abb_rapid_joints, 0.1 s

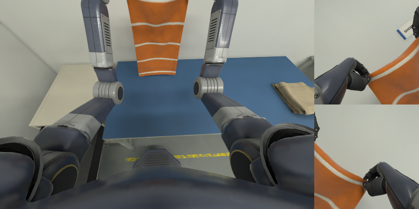R joints 2 71 0 71 16 -60 -10, 751 -165 748, 70 15 -70, 68 14 72, 0, tips 16 46 121, 20 59 126, 3 53 124, -12 50 122, -28 51 109. L joints -8 71 0 71 5 -59 -4, 745 87 749, 70 -15 -69, -68 15 -72, 0, tips 18 -47 121, 19 -61 126, 4 -55 125, -12 -50 122, -28 -52 109. Torso joints 648. Base. Head -3 60. Camera 102 -4 904, 49 -2 -87, -5 -100 0
T_ROB_R: MoveAbsJ [2.0,70.9,0.2,71.0,16.1,-60.0,-9.9], vmax, fine, tool0;
T_ROB_R: g_MoveTo 0.0;
T_ROB_R: Set_thumb [16.4,45.6,121.2];
T_ROB_R: Set_index [19.9,59.3,126.4];
T_ROB_R: Set_middle [2.7,53.2,124.0];
T_ROB_R: Set_ring [-12.1,49.5,122.0];
T_ROB_R: Set_little [-27.8,51.3,109.2];
T_ROB_L: MoveAbsJ [-7.8,71.0,0.1,71.3,5.1,-59.2,-3.6], vmax, fine, tool0;
T_ROB_L: g_MoveTo 0.0;
T_ROB_L: Set_thumb [18.3,-47.4,121.1];
T_ROB_L: Set_index [18.7,-60.9,126.4];
T_ROB_L: Set_middle [4.0,-55.3,124.8];
T_ROB_L: Set_ring [-12.4,-50.1,122.0];
T_ROB_L: Set_little [-27.7,-51.9,109.5];
Set_torso [648.3];
Set_base [0.0,0.0,0.0];
Set_head [-2.9,60.2];

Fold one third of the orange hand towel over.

T_ROB_R: Set_thumb [19.7,72.9,105.4];
T_ROB_R: Set_index [19.8,34.2,115.3];
T_ROB_R: Set_middle [4.3,46.0,120.2];
T_ROB_L: Set_thumb [19.8,-72.7,106.3];
T_ROB_L: Set_index [19.8,-35.0,115.4];
T_ROB_L: Set_middle [4.8,-45.9,119.9];
T_ROB_L: Set_little [-27.6,-51.9,109.5];
Set_base [0.0,0.1,0.0];
